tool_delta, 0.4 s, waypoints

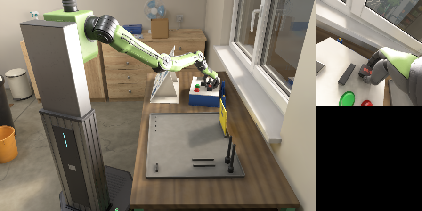R 320 714 1506, -2 100 8, 98 4 -21, 33, tips 15 23 124, 23 71 125, 7 71 125, -10 43 55. Base. Camera 825, -1 49 87, 100 2 0

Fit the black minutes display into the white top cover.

R497498504493509499486t502520495i499489497m500491497r500500500
